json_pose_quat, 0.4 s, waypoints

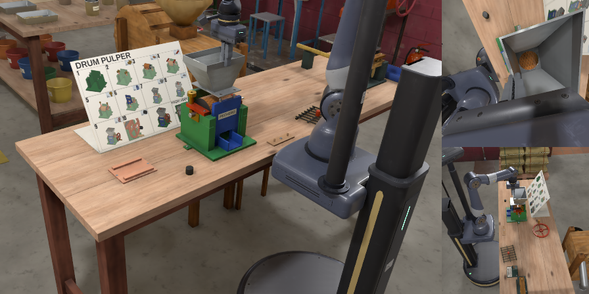R 374 185 295, -1 0 -100, 100 -2 -1, 2. Base. Camera -574 1117 775, 61 -60 -51, -68 -74 6
{"arm": {"position": [0.374, 0.185, 0.295], "rotation": [0.002, -0.714, -0.700, 0.006], "gripper": 0.002}, "base": [0.000, 0.000, 0.000]}

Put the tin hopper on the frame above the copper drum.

{"arm": {"position": [0.373, 0.185, 0.285], "rotation": [-0.003, -0.714, -0.700, -0.003], "gripper": 0.000}}
